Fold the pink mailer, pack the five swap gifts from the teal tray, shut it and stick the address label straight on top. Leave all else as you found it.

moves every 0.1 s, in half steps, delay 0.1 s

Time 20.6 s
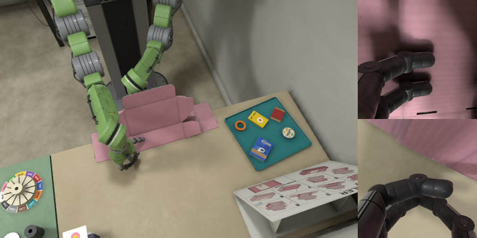C562 R455754343503600501568497573062t518522611i518600631m482507644r482496644e422698412 L467761389504599487531486406060t519585642i518509632m482510632r482582643e484717470

R499496485497500505500t500500501i500505495 Lt498492503i500494505m500492506
R496474458491504504500i500507493 Lt498492503i500493506m500490507r500496502
R484468439483510503500t500500502 Lt499494501i500491506m500488507r500495502
R468478436477518501500t500500502i500504497 Li500491506m500488507
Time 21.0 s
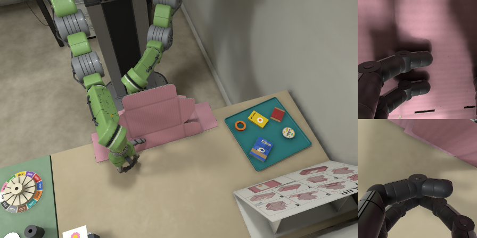C562 R455751338502600499571499570066t518522612i518604627m482507644r482496644e423695409 L467761389504599486531486406056t518579644i518507634m482508634r482579645e484717469

R452494445478524497500i500501499 Lt501497500m500488507
R442506457482528496500t500500499i500498502 Lt502498501r500498501
R436518466484530497500i500497503
R438520473488528498500i500498502
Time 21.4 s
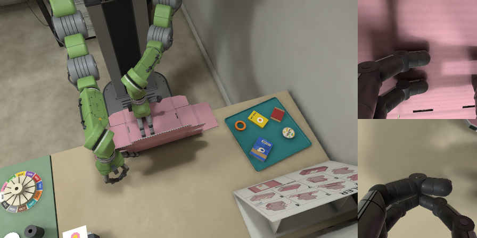C562 R443751325502599485585507553066t518522613i518605627m482507644r482496644e417697408 L468761388504599486531485406056t519577644i518505635m482506635r482578645e484717469

R462514484492518498500t500500499
R489504496496506499500
hold
hold
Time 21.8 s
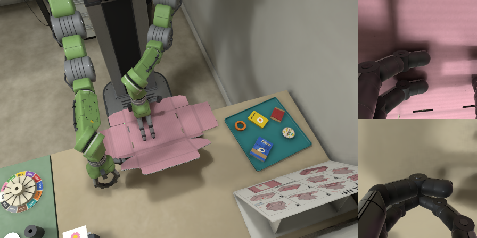C562 R438753323502598481589507546066t518522612i518604628m482507644r482496644e415699409 L468761388504599486531485406056t519577645i518505635m482506635r482578645e484717469

hold
R468508516501514496500
R438514534501528494500
R440502551503524495500
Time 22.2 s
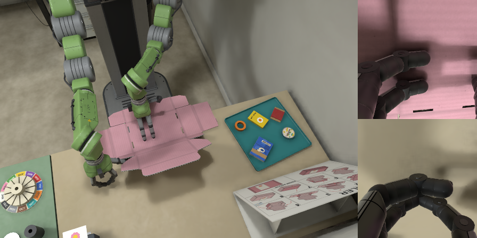C562 R431755326502598482593505537066t518522612i518604628m482507644r482496644e411703412 L468761388504599486531485406056t519577645i518505635m482506635r482578645e484717469

R463482560503512496500
R490476565
R510476568i500500501
R532482562
